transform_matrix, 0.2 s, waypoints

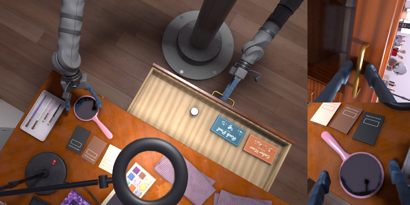R 756 -360 149, 50 28 -82, 49 -87 0, 124. L 456 204 26, 93 -10 -34, 34 -4 94, 28. Camera 753 -35 1250, -12 -5 -99, -40 92 0
right matrix: 0.715 0.487 0.502 0.756 0.401 -0.873 0.277 -0.360 0.573 0.003 -0.820 0.149; gripper: 0.124
left matrix: 0.109 0.338 0.935 0.456 0.994 -0.040 -0.102 0.204 0.003 0.940 -0.341 0.026; gripper: 0.028

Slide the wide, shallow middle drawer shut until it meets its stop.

right matrix: 0.716 0.489 0.498 0.740 0.402 -0.872 0.279 -0.359 0.571 0.000 -0.821 0.193
left matrix: 0.111 0.340 0.934 0.511 0.994 -0.041 -0.103 0.198 0.003 0.940 -0.342 0.026
